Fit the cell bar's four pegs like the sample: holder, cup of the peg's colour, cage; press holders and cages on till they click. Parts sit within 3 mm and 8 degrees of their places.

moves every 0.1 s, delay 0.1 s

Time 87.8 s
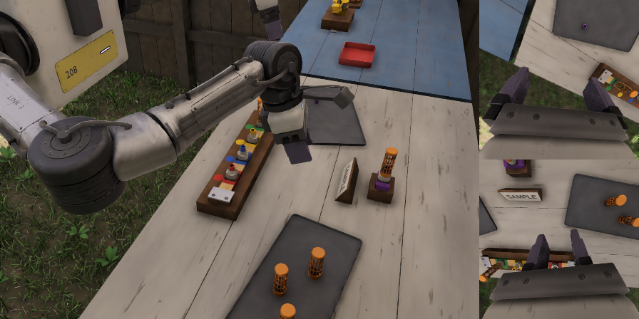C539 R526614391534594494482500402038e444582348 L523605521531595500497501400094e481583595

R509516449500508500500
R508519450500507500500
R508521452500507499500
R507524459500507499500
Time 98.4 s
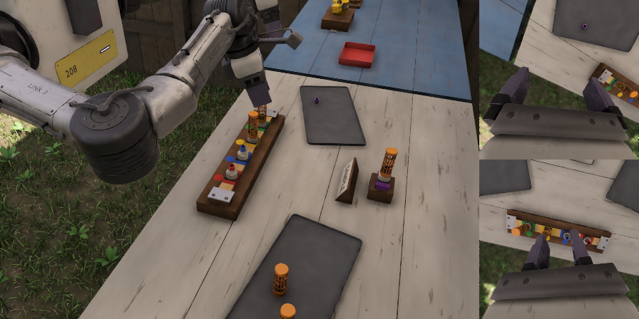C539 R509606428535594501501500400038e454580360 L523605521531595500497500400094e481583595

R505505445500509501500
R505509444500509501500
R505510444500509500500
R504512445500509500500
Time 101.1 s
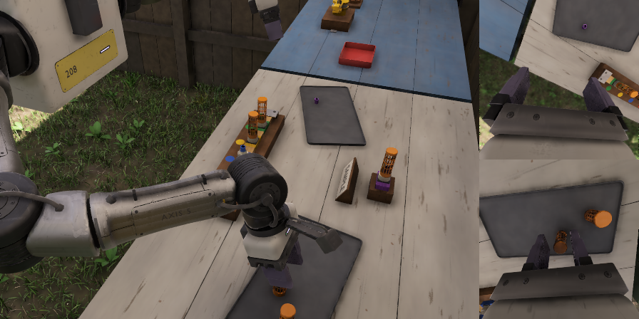C539 R516639346529595487457501410038e423593334 L522605521531595500497501400094e481583595

R500508500
R500505500
hold
hold
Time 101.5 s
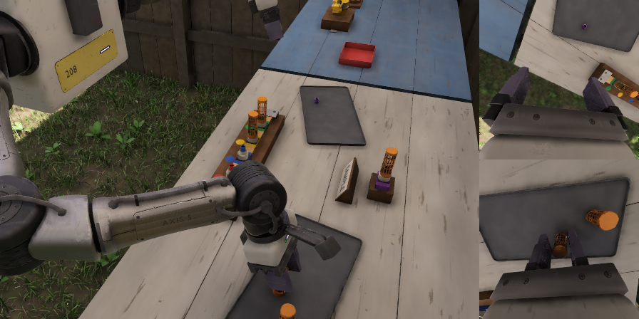C539 R516642346529595487457500410031e423595334 L522605521531595500497501400094e481583595

R500500500500500500481
hold
hold
hold
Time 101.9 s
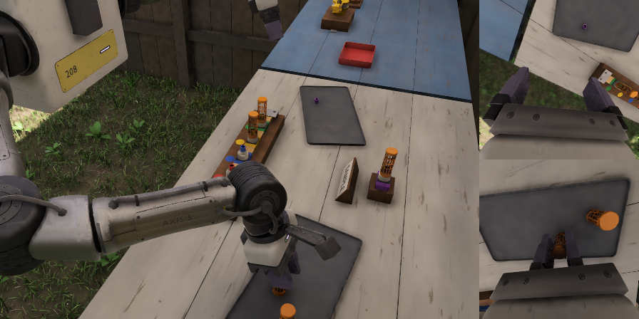C539 R516642346529595487457500410022e423595334 L523605521531595500497501400094e481583595

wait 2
R499490507500499500500
R497480516499498500500
R495475529499496500500
R493476540500494500500
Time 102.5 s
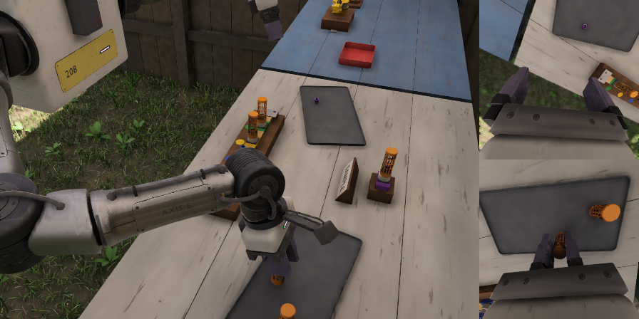C539 R515637350530594486459500409022e423594334 L523605521531595500497501400094e481583595

R492478548501492500500
R491480552500491500500
R491483553500491500500
R490485554500492501500e515492508
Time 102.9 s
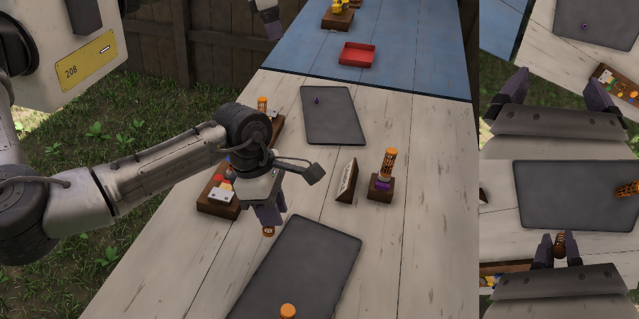C539 R511628371532594490470500405022e425591335 L523605521531595500497501400094e481583595

R490486555501492501500
R491487555501491500500
R491489555500491500500
R490490556500491500500
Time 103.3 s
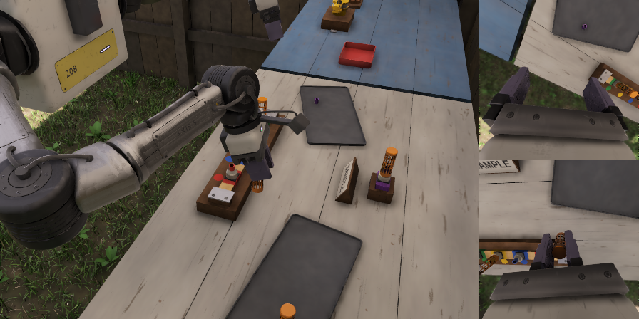C539 R507622394532594494482500402022e433589339 L523605521531595500497501400094e481583595

R490493556500491500500
R490496555500491501500
R491499550500492501500
R492503543500493500500
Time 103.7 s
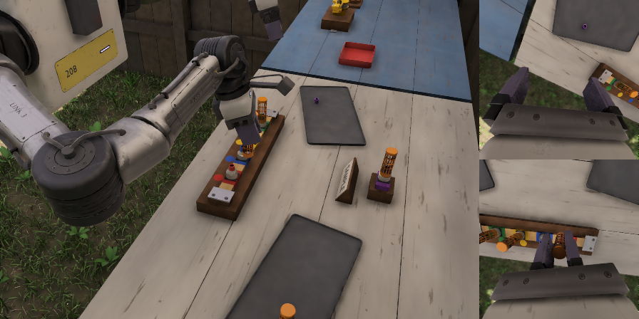C539 R503619417532595498495499400022e443588348 L523605521531595500497501400094e481583595

R495508529501495500500
R497510516
R499508506500499500500
R499505501
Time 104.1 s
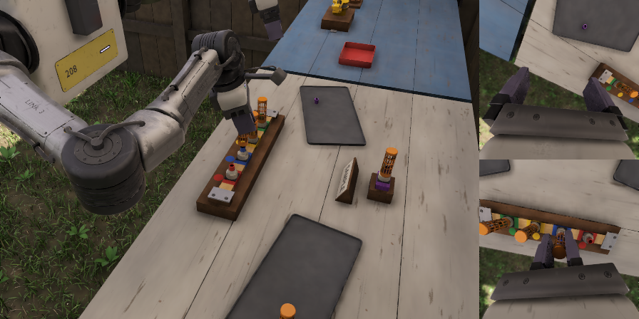C539 R501623428532595500501500400022e449590355 L523605521531595500497501400094e481583595

R500503500
hold
hold
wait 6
R500502500
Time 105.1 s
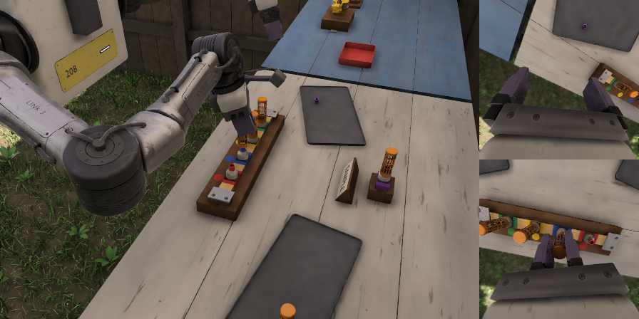C539 R501624428533595500501500400022e450591355 L523605521531595500497501400094e481583595

R500504500
R500507500
R500509500
R500509500
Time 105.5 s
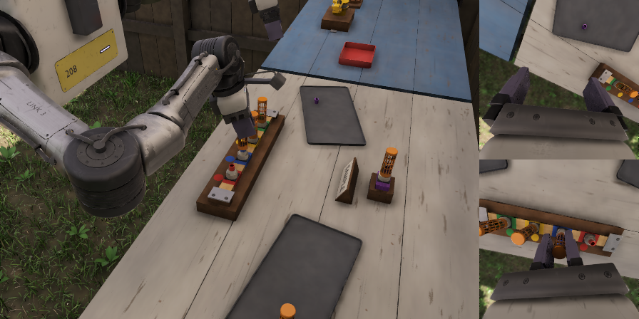C539 R501626428533595500501500400022e450591355 L523605521531595500497501400094e481583595

R500507500
R500504500
R500503500
hold
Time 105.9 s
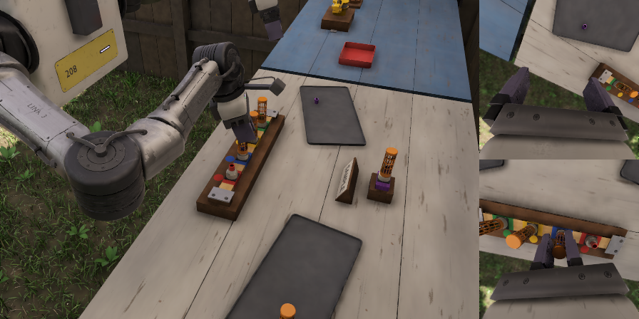C539 R501628428533595500501500400022e449593355 L523605521531595500497501400094e481583595

hold
hold
R500503500
R500505500
R500507500
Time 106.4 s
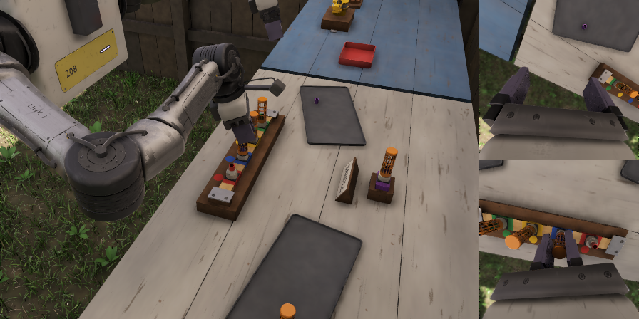C539 R501629428533595500501500400022e449594355 L523605521531595500497501400094e481583595

R500510500
R500512500
R500514500
hold
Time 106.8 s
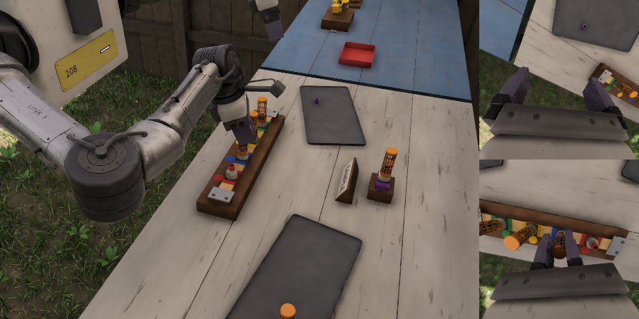C539 R501629428533594500501500400022e449594355 L523605521531595500497500400094e481582595

hold
R499509500
R499504500
R499500500
R500497500
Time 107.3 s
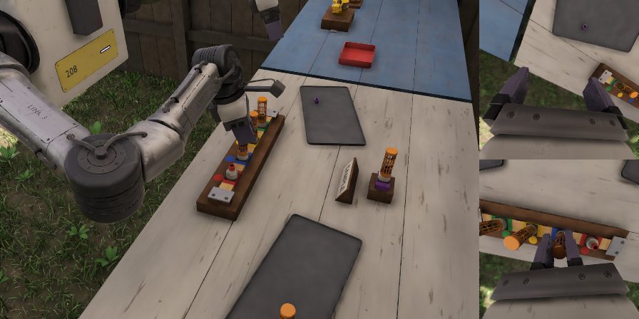C539 R501629428533594500501500400022e449594355 L523605521531595500498501400094e481583595

hold
hold
hold
R500498500500500500510
R500500500500500500508
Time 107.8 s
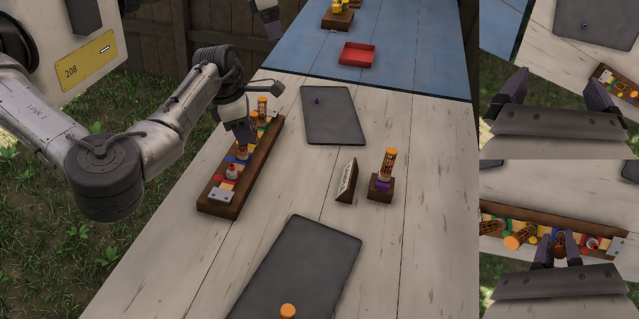C539 R501629428533594500501500400022e449594355 L522605521531595500497501400094e481583595

hold
hold
R499501500
hold
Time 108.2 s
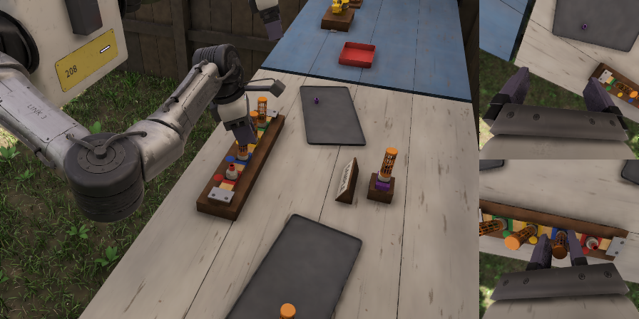C539 R501629428533594500501500400030e449594355 L523605521531595500497501400094e481582595

hold
hold
R500488500500500501508
R500474500
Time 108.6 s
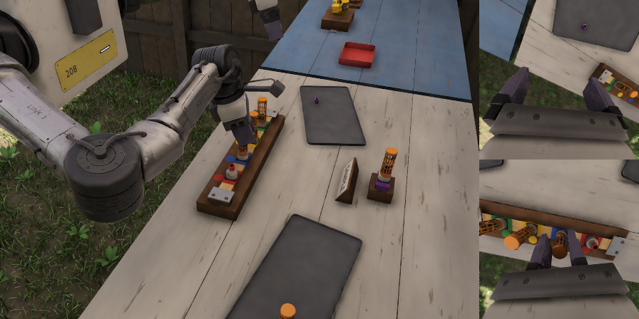C539 R501629428533594500501500400030e449594355 L523605521531595500497501400094e481583595

R501461498
R502458492500501500500
R504465476500504500500
R506477458500507500500
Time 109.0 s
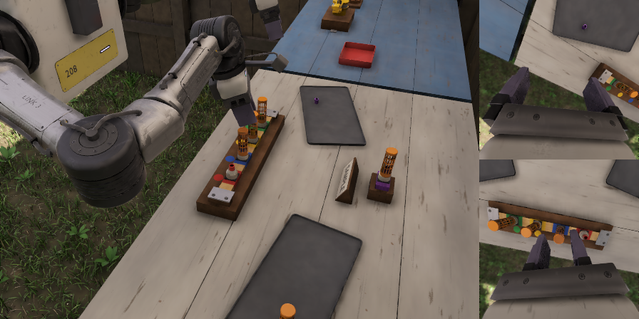C539 R502613426533595500500500400038e450586355 L523605521531595500497501400094e481583595

R508489447500508500500
R508497444500508500500
R509503445500509500500
R509506446500509499500
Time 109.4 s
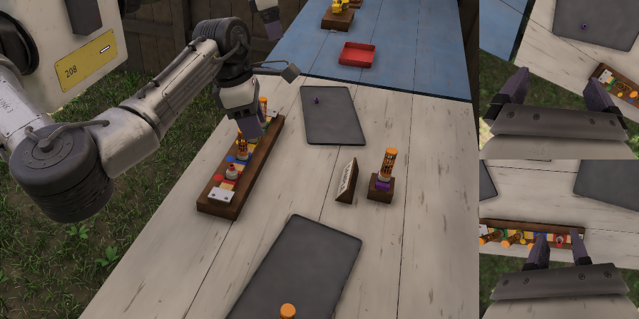C539 R505609404532595497489500401038e441582345 L523605521531595500497500400094e481583595

R508508446499508499500
R508509445499508500500
R508510446500509500500
R509511446500509500500
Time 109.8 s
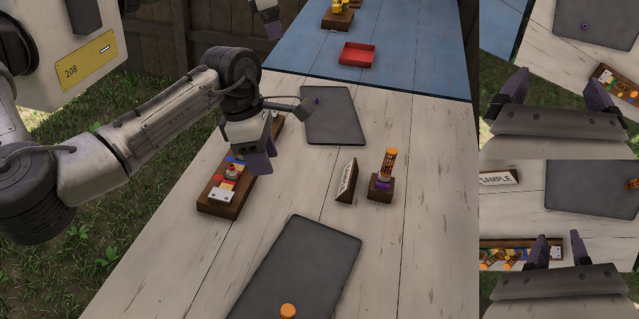C539 R508612381532595492476500403038e431584337 L522605521531595500497500400094e481583595

R508512447500508500500
R508513447500508500500
R508515447500508499500
R508517447499508499500e491501495
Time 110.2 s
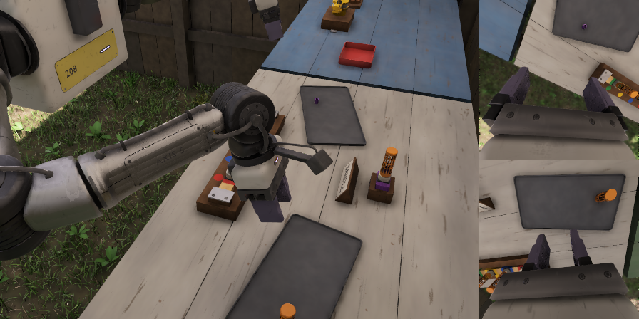C539 R512618358530595489465500406038e424586333 L523605521531595500497500400094e481583595

R508518448499508500500
R508519450500508500500
R507521456500507500500
R506520463500506499500
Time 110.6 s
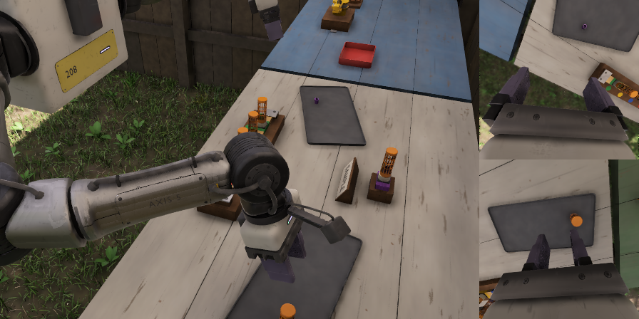C539 R515626336529595485454500411038e421587332 L523605521531595500497501400094e481583595

R504518476
R502514487499502500500
R501508496499501500500
hold
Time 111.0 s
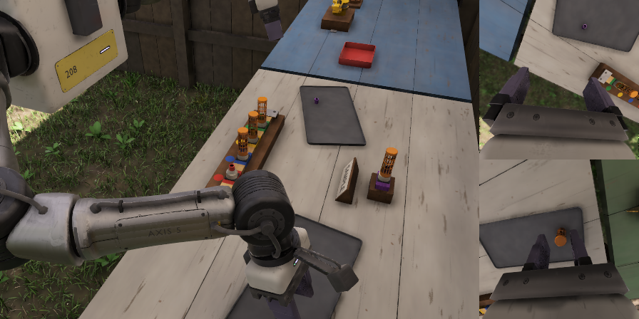C539 R517632327528594483450500414038e422590332 L522605521531595500497501400094e481583595

hold
R500500500
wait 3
R501510500
R501520500
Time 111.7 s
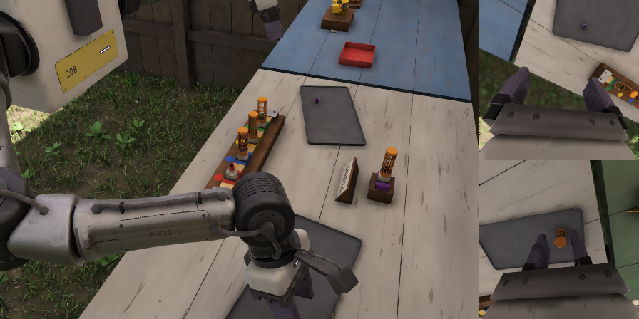C539 R517633327529594483450500414038e422591333 L523605521531595500497501400094e481583595

R501521500
R500514500500500500494
R500510499
R500508499
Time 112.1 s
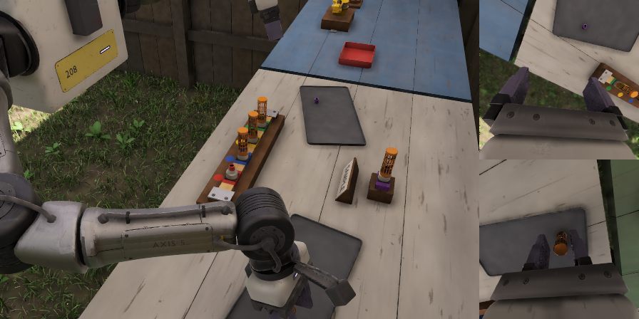C539 R517640327528594483450500413038e422594333 L522605521531595500497501400094e481583595

R500505500
hold
hold
R500500500500500500481
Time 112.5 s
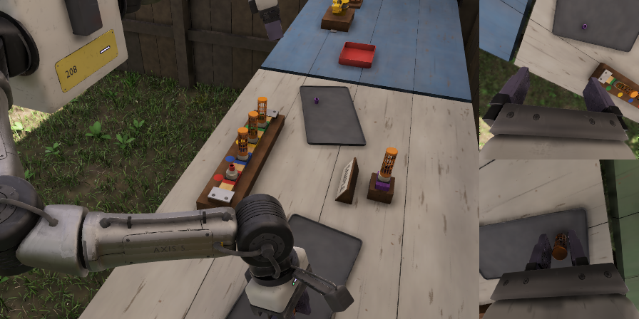C539 R517642327529594483450500414032e422595334 L523605521531595500497501400094e481583595

hold
hold
hold
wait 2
R498491506500499500500
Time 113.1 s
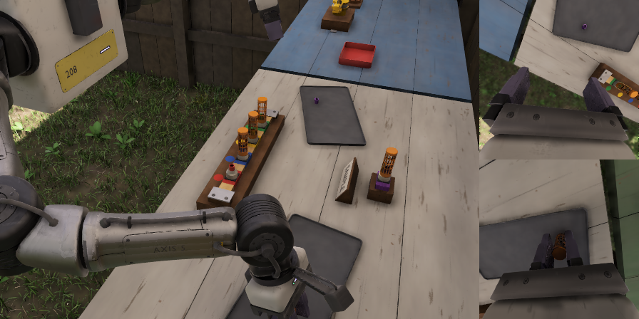C539 R517642327529594483450500413022e422595334 L523605521531595500497501400094e481583595

R496482515500498500500
R494477526500496500500
R491478535500495500500
R489479543500494500500
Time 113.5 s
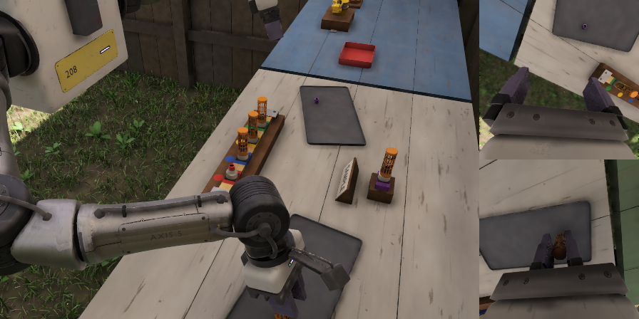C539 R515636333529594484453500412022e421593332 L523605521531595500497500400094e481583595

R488482546501493500500
R488484548501493500500e501492499
R488485549500493501500
R488486549500493501500
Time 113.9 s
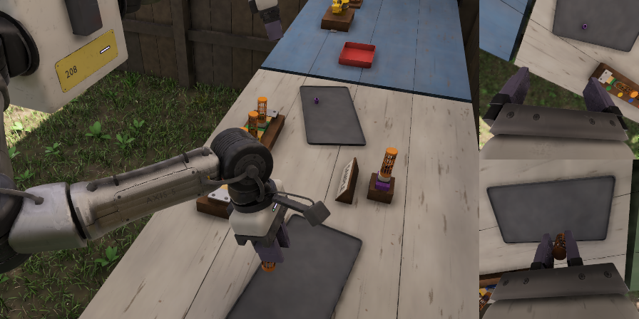C539 R510628352531594487461500408022e419590331 L523605521531595500497501400094e481583595

R488488550500493500500
R487489550501493500500
R487490550501492500500
R488492550500492500500
